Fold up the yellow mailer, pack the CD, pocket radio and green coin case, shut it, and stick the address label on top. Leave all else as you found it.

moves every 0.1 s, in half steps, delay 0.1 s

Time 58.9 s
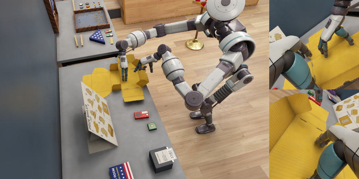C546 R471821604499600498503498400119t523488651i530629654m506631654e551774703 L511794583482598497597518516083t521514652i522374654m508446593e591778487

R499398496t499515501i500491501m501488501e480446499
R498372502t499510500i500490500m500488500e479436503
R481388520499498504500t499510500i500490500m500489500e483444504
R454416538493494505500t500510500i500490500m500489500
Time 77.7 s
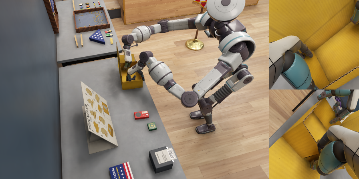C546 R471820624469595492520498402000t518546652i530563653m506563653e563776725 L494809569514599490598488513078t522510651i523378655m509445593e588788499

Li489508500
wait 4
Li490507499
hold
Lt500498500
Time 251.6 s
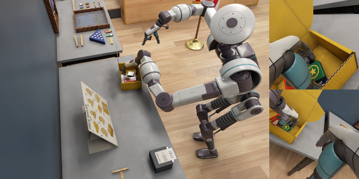C546 R527775654500600500401500486083t521486652i522624654m508554593e654728714 L484818603500600500598500482082t522493653i530391655m505391655e546782489

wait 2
L500498500
L500476500
L500446500
L500410500e481456504
L502392498e477444505
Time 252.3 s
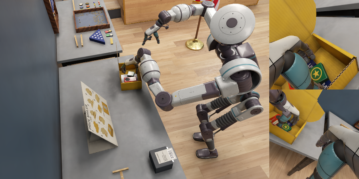C546 R527775654500600500401500486083t521486652i522624654m508554593e654728714 L484811603500600500598500482082t522493653i530391655m505391655e546780489

L510392483e479448489
L523408461e488464468
L538438428e499486435
L547462403500502500500e508502410
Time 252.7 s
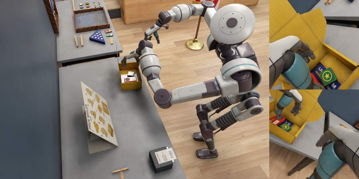C546 R527775654500600500401500486083t521486652i522624654m508554593e654728714 L487791598499600500598501482082t522493653i530391655m505391655e542771487

L555484390e516514393
L557486389498504498500e521512392
L559484389e524508396
L559486391e530506397
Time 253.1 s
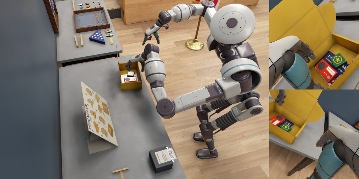C546 R527775654500600500401500486083t521486652i522624654m508554593e654728714 L498786577499600501598502480082t522493653i530391655m505391655e544772467

L557486389498502498500e536506396
L557486393e538502398
L541492423
L519496464
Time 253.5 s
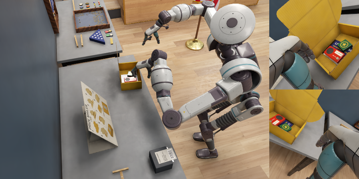C546 R527775654500600500401500486083t521486652i522624654m508554593e654728714 L509783556498600501598502478082t522493653i530391655m505391655e551773446

hold
hold
hold
hold
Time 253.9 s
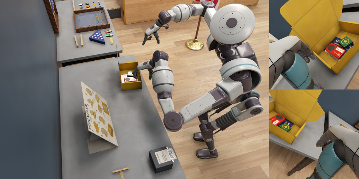C546 R527775654500600500401500486083t521486652i522624654m508554593e654728714 L510783554499600500598501478082t522493653i530391655m505391655e553773442

L500500498
hold
Lt500502500i500497500m500499500
Lt500508501i500492501m500494501
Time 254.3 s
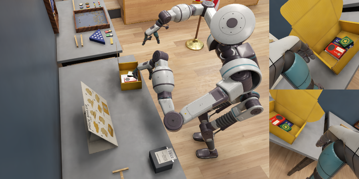C546 R527775654500600500401500486083t521486652i522624654m508554593e653728714 L510783553500600500598500478082t522493653i530391655m505391655e553773442

Lt500515500i500485500m500487501
Lt500515499i500485499m500483500
Lt500512498i500493499m500486499
Li500495499
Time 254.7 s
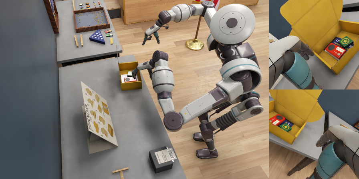C546 R527775654500600500401500486083t521486652i522624654m508554593e654728714 L510783553500600500598500478115t521510653i530373654m505375655e553773442

hold
hold
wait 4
Ri502506498m500501511
Ri505506499m498510535
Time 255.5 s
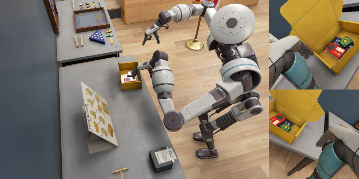C546 R527775654500600500401500486083t521486652i522624654m508554593e654728714 L510783553500600500598500478119t521514652i530372654m505370655e553773442

Ri507506499m497542555
Rm498565545
Rm500556522
Rm501531504
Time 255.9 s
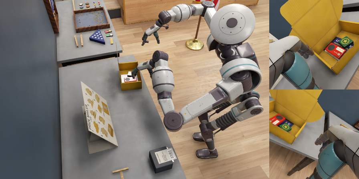C546 R527775654500600500401500486105t521486652i529629654m505594650e653728714 L510783553500600500598500478119t521514652i530372654m505370655e553773442

Ri501500500m500516500
hold
hold
hold
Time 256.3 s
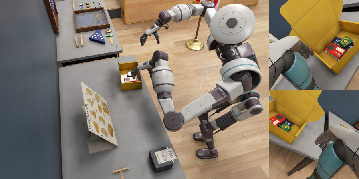C546 R527775654500600500401500486119t521486652i530630654m506629654e654728714 L510783553500600500598500478119t521514652i530372654m505370655e553773442

hold
R477478479498500500500t500506502i500496501m500499500 L492470483520494499500t500494501i500501500m500501500
R453454457494500499500t500510502i500493501m500495500 L484442466541488497500t500491502i500504501m500504500
R436440439492500499500t500509501i500493501m500495500 L476424450553484497500t500489501i500507500m500508500
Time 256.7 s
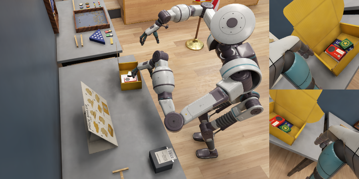C546 R525772652500600499401500486118t521489653i530627654m506629654e652731714 L509779552500600508598502481117t522510653i530375655m505371655e553774441

R428436434494500499500i500495500m500495500e358610461 L475424448559482498500t500489500i500506499m500510500e553528433
R424432431494500499500t500503500i500495500m500495500 L473420446563482498500t500489500i500505499m500510500
R423424429492500499500t500504500i500496500m500495500 L465426443567480497500t500490500i500506499m500510500
R421422427492500497500t500505500i500496500m500495500 L448444438565480497500t500490500i500508500m500510500
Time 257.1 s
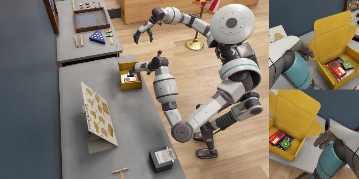C546 R511759639501600493401500486102t521497653i530618655m506622654e625753708 L504763544498589546600505494092t522496653i530384655m505383655e563779428

R419422425492500499500i500496500m500495500 L422480437559482498500t500489500i500510500m500511500
R417424424492502499500t500504500i500496500m500495500 L401518438551484499500t500489500i500510500m500511500
R419426427492502499500t500504500i500496500m500495500 L394548445540488499500t500490500i500510500m500511500
R419426427492500499500t500504500i500496500m500495500 L397562456530490500500t500492500i500511500m500511500e540552505
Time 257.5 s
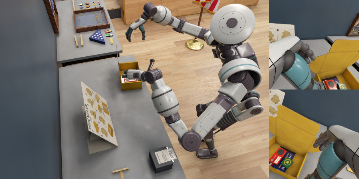C546 R495744624502599487401501487091t521503653i530613655m506616654e597758694 L488759533493566575600502507066t522483653i530396655m505397655e576790421

R417430424492500501500t500504500i500496500m500495500 L407564471524492499500t500492500i500511500m500511500e524542515
R416434422490500501500t500504500i500496500m500495500 L420560491520492501500t500492500i500511500m500511500e511538526
R412448420490502501500t500504500i500496500m500495500 L447550521t500498500i500505500m500505500e499534538
R410464419490502501500t500504500i500495500m500495500 L471536538506496501500t500498500i500504500m500503500e493528539
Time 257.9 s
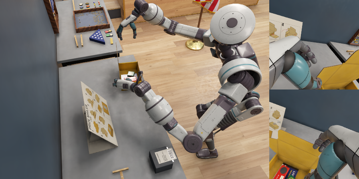C546 R478730609504598481401501486081t521508653i530608655m506609654e574752678 L471771529490554583599500512042t522473653i530410655m505411655e581798423

R415488424492502501500t500504500i500495500m500495500 L490516533i500503499
R430514438492500501500t500504500i500495500m500495500 Lt500501500i500502500
R457542460t500504500i500495500m500495500 Lt500499500i500501500
R480552483t500504500i500495500m500495500 Lt500494499i500504499m500502499
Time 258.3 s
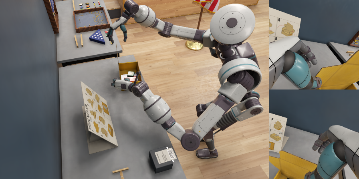C546 R463728594505597475401502486070t521512653i530602655m506603654e561747662 L468774534489553584599500513040t522473653i530413655m505413655e580802429

R496540499t500504500i500495500m500495500 Lt500498500i500500499m500501500
R499516504t500504500i500495500m500495500 Li500499500
Rt500504500i500495500m500495500
Rt500504500i500495500m500495500
